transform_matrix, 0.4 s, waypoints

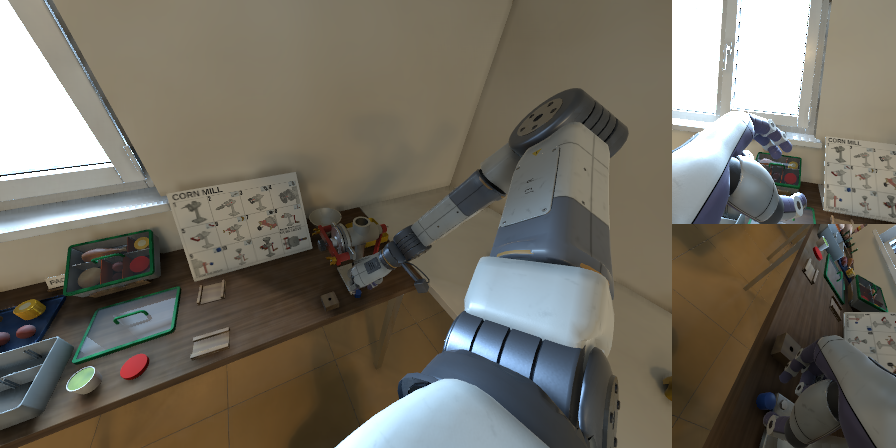R 383 -384 54, 24 -10 -97, 39 92 0, 23, tips 15 20 124, 16 73 125, 6 44 74, -10 40 66, -21 39 60. L 439 263 339, 51 -72 -47, -80 -20 -57, 48, tips 15 -15 124, 24 -78 125, 6 -79 126, -10 -40 66, -21 -39 59. Head -40 38. Camera 116 -56 624, 60 -51 -61, -64 -76 0
right matrix: -0.891 0.388 0.237 0.383 0.374 0.922 -0.102 -0.384 -0.258 -0.002 -0.966 0.054; gripper: 0.023; thumb: 0.015 0.020 0.124; index: 0.016 0.073 0.125; middle: 0.006 0.044 0.074; ring: -0.010 0.040 0.066; little: -0.021 0.039 0.060
left matrix: -0.317 -0.799 0.511 0.439 -0.662 -0.200 -0.722 0.263 0.679 -0.567 -0.466 0.339; gripper: 0.048; thumb: 0.015 -0.015 0.124; index: 0.024 -0.078 0.125; middle: 0.006 -0.079 0.126; ring: -0.010 -0.040 0.066; little: -0.021 -0.039 0.059
head: -0.701 0.658

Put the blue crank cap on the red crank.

right matrix: -0.921 0.303 0.245 0.395 0.292 0.953 -0.078 -0.386 -0.257 0.000 -0.967 0.049; thumb: 0.015 0.019 0.124; index: 0.015 0.073 0.125; middle: 0.006 0.043 0.073; little: -0.021 0.040 0.059
left matrix: -0.317 -0.799 0.511 0.440 -0.661 -0.200 -0.723 0.263 0.680 -0.567 -0.465 0.339; thumb: 0.016 -0.015 0.124
head: -0.684 0.659
